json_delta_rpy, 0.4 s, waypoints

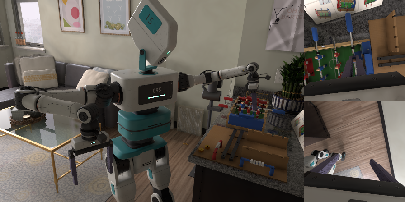R 287 -389 78, 0 0 -100, 0 -100 0, 128. L 264 684 132, 18 9 -98, 48 -88 0, 12. Base. Camera 1029 -631 655, -78 53 -34, 56 83 2

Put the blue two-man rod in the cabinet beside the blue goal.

{"right": {"position": {"x": -0.3, "y": -0.3, "z": -0.4}}, "left": {"position": {"x": 0.3, "y": -0.5, "z": -26.0}, "rotation": {"roll": 0.4, "pitch": -0.2, "yaw": -0.2}, "grip": 0.00}}
